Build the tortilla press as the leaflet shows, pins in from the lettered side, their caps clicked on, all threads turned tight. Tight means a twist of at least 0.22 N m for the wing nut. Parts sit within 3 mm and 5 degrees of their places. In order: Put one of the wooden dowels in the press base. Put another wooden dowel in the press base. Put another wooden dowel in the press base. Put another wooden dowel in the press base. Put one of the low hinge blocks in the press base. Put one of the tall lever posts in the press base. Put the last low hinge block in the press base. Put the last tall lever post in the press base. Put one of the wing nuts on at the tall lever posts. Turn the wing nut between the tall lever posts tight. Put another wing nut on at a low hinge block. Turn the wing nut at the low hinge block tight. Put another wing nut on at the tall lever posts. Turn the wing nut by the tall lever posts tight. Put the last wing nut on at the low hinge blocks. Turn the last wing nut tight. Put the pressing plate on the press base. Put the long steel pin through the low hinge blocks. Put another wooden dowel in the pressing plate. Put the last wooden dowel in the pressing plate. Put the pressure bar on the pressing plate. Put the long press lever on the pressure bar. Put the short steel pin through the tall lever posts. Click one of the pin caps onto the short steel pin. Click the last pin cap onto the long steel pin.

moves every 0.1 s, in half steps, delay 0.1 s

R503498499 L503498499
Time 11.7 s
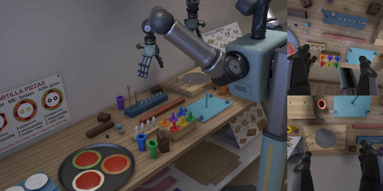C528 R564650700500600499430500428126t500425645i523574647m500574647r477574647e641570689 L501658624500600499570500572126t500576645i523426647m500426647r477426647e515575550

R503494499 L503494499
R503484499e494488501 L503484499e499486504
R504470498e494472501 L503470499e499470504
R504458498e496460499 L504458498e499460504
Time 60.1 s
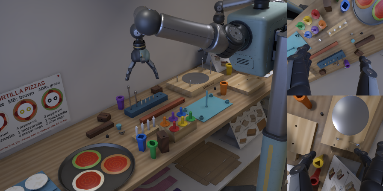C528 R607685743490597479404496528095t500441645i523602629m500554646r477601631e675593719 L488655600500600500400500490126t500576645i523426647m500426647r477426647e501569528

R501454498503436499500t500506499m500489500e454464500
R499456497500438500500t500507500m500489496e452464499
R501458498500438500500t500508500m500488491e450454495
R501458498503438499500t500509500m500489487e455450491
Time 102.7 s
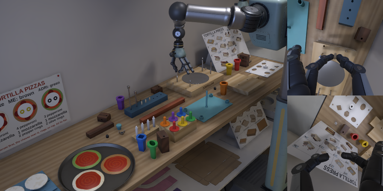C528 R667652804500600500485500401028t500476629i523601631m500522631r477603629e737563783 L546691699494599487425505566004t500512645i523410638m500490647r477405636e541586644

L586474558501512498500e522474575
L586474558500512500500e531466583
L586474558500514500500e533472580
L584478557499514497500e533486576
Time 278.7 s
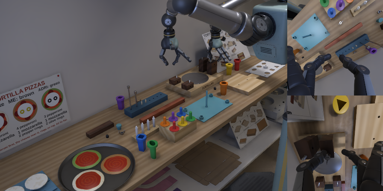C528 R609694733501600499567498426039t500468646i523601631m500525647r477602629e673588742 L527655639500600500400500497020t500520645i523397629m500482647r477400631e539562568

R499500463t500505499
R483500464t500506499
R466498475e464498485
R461498490t500503500
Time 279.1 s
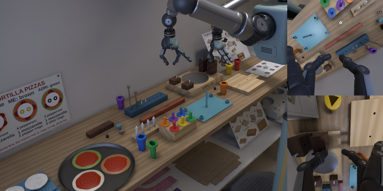C528 R607694727502600499566498425034t500473645i523601631m500525647r477602629e670588740 L527655639500600500400500497020t500520645i523397629m500482647r477400631e539562569

R462498506t500501500
R469498520
R485498533t500497501
R500500539t500496501
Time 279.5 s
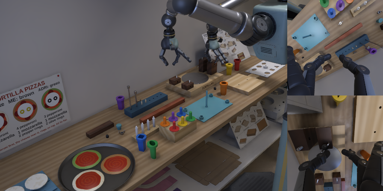C528 R600694729502600499567498426030t500477644i523601631m500525647r477602629e665588738 L526656639500600500400500497020t500520645i523397629m500482647r477400631e539562569

R519500537t500495501
R533500530t500494501
R542500514
R541500496
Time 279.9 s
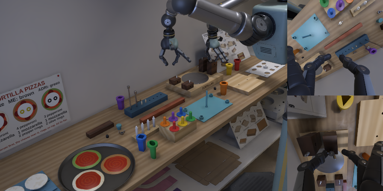C528 R605694735501600499567498426036t500471645i523601631m500525647r477602629e670588740 L526656639500600500400500497020t500520645i523397629m500482647r477400631e539562569

R532500481
R522500471t500502500
R513498477t500504500
Rt500505500
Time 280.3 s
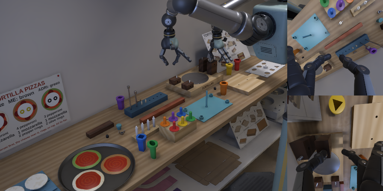C528 R609694731502600499567498425039t500469646i523601631m500525647r477602629e674588742 L527655639500600500400500497020t500520645i523397629m500482647r477400631e539562569

Rt500506499
Rt500506499
Rt500506499
Rt500506499
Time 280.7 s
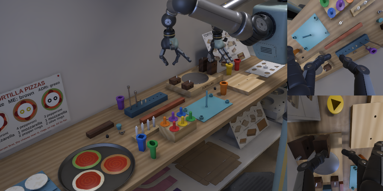C528 R609694731502600499567498425035t500472646i523601631m500525647r477602629e674588742 L527655639500600500400500497020t500520645i523397629m500482647r477400631e539562569

R498498489
R490500476
R480500472t500504499
R469498479t500503499
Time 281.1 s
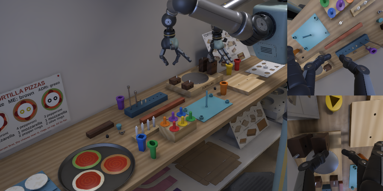C528 R607695727502600499567498425032t500475645i523601631m500525647r477602629e671588741 L527655639500600500400500497020t500520645i523397629m500482647r477400631e539562569

R465498495
R465498513
R475500526t500497500e482496490
R490500537t500495501
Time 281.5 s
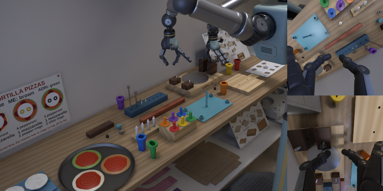C528 R601695728502600499567498426027t500480643i523601631m500525647r477602629e665588738 L526656639500600500400500497020t500520645i523397629m500482647r477400631e539562569

R506498538t500493501
R524498536t500492502
R536500525t500492502
R544502510t500494501
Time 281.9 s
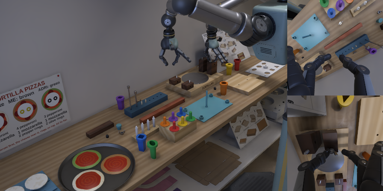C528 R604695734501600499567498426036t500471645i523601631m500525647r477602629e669588740 L526656639500600500400500497020t500520645i523397629m500482647r477400631e539562569

R541500494
R532500478
R518500466t500502500
R501500462500500500500t500505500
